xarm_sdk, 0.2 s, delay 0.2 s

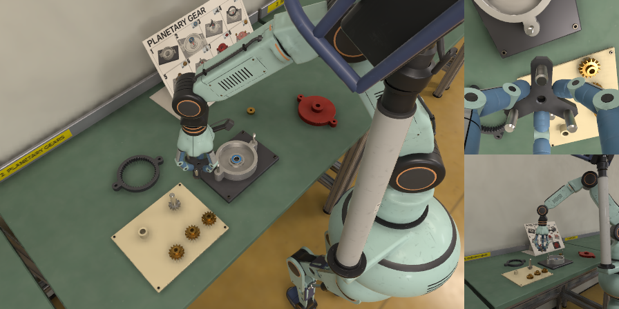R 307 374 149, 0 1 -100, -79 61 1, 28, tips 0 -22 146, 19 11 146, -19 11 146. Base. Camera -216 601 969, 49 -31 -81, -54 -84 -1
arm.set_servo_cartesian([307.1, 374.0, 149.0, 179.6, 0.6, -127.6])
arm.set_gripper_position(166)
arm.move_thumb(0.0, -22.0, 145.8)
arm.move_index(18.8, 10.7, 146.3)
arm.move_middle(-19.2, 11.1, 145.8)
base.move(0.0, 0.0, 0.0)

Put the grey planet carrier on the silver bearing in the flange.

arm.set_servo_cartesian([322.5, 276.3, 140.2, 179.7, 0.5, -134.1])
arm.set_gripper_position(77)
arm.move_thumb(0.0, -7.3, 138.9)
arm.move_index(-0.4, -1.0, 135.3)
arm.move_middle(-0.5, 0.9, 136.0)
base.move(0.0, 0.2, 0.0)
